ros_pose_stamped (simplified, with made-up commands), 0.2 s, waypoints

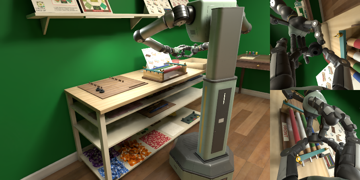R 493 -93 221, 29 92 -27, 70 -1 71, 34, tips 0 -27 144, 23 86 141, 0 25 145, -23 79 144. L 493 -75 226, 26 -93 -26, 21 32 -92, 40, tips 0 31 145, 23 -82 144, 0 -27 147, -23 -78 145. Base. Camera -1069 953 503, 90 -29 -34, -32 -95 -5
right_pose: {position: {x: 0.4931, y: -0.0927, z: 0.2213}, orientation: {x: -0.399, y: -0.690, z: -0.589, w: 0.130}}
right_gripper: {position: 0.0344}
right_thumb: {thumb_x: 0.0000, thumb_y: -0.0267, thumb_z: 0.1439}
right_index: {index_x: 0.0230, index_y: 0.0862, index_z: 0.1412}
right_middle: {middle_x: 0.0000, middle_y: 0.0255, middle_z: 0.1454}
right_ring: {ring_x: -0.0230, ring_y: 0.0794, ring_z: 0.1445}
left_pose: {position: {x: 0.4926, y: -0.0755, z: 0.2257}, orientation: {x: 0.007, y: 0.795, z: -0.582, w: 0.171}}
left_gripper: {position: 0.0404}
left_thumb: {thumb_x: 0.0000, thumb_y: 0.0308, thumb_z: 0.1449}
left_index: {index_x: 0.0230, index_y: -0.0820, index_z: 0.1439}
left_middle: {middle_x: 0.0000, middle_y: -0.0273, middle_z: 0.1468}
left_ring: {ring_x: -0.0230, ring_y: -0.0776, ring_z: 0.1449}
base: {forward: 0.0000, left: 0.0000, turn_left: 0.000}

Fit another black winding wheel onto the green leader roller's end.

right_pose: {position: {x: 0.4930, y: -0.0925, z: 0.2216}, orientation: {x: -0.398, y: -0.690, z: -0.590, w: 0.130}}
right_gripper: {position: 0.0194}
right_thumb: {thumb_x: 0.0000, thumb_y: -0.0055, thumb_z: 0.1368}
right_index: {index_x: 0.0230, index_y: 0.0819, index_z: 0.1440}
right_middle: {middle_x: 0.0000, middle_y: -0.0075, middle_z: 0.1324}
right_ring: {ring_x: -0.0230, ring_y: 0.0777, ring_z: 0.1454}
left_pose: {position: {x: 0.4918, y: -0.0718, z: 0.2264}, orientation: {x: 0.007, y: 0.795, z: -0.582, w: 0.171}}
left_gripper: {position: 0.0522}
left_thumb: {thumb_x: 0.0000, thumb_y: 0.0371, thumb_z: 0.1449}
left_index: {index_x: 0.0230, index_y: -0.0953, index_z: 0.1352}
left_middle: {middle_x: 0.0000, middle_y: -0.0330, middle_z: 0.1467}
left_ring: {ring_x: -0.0230, ring_y: -0.0921, ring_z: 0.1367}
base: {forward: 0.0000, left: -0.0001, turn_left: 0.000}
